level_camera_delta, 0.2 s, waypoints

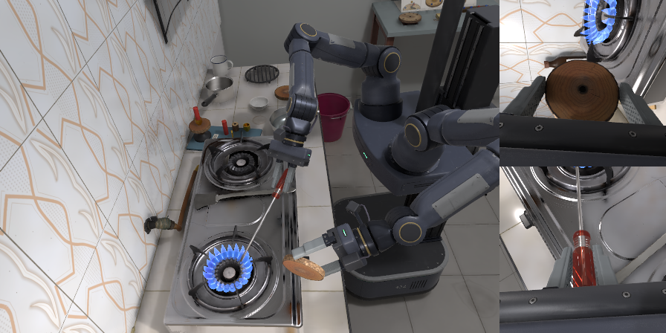R 7 738 688, -33 78 -53, -85 -1 52, 25. L 49 706 415, -93 35 -13, 35 94 2, 92. Base. Camera 932, -8 69 72, 99 11 0

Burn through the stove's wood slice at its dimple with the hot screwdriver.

R500500500500500500475 L500500500500500500490 B500500500
